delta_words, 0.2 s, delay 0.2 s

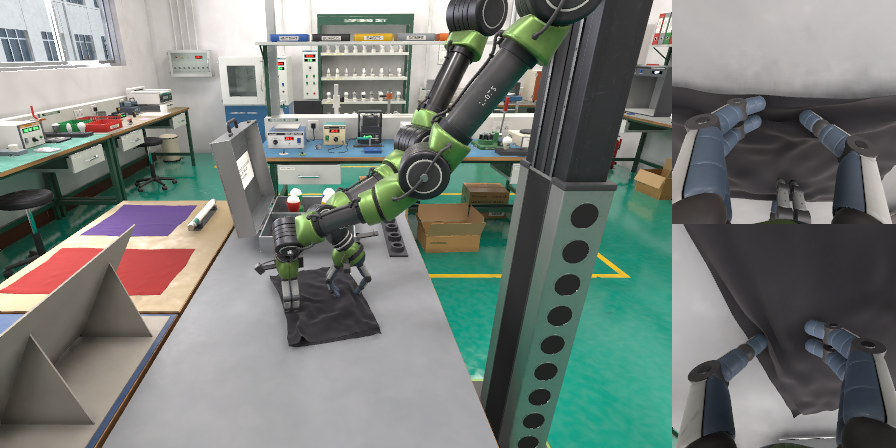R 31 617 981, -1 100 0, -100 -1 -1, 41, tips 0 -27 143, 12 30 145, -12 31 145. L -129 617 932, 0 100 -1, -24 1 97, 39, tips 0 26 143, 12 -28 145, -12 -33 145. Base. Camera 634, 0 39 92, 100 1 0

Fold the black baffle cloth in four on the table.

R left 6 down 1 away 1 ccw 1 tipright 1 close 35t500514497i500485498m500485498 L right 1 down 2 away 1 cw 1 close 5t500503502i500500502m500505502 B500500500
